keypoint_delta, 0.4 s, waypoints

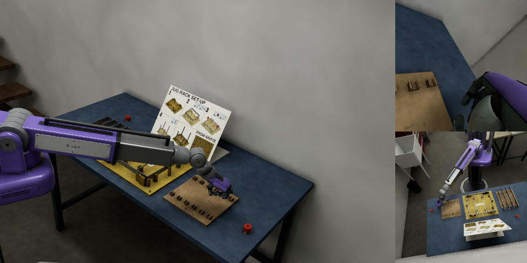R 183 1033 1234, 0 100 2, 100 0 -6, 4, tips 17 31 104, 18 64 105, 7 36 87, -8 32 78, -18 32 70. Base. Camera 1105, 4 50 86, 100 -9 0

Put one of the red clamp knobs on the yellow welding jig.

R543507464505500495496500498t500500500i500500500m500500500r500500499l500500501 B500500500
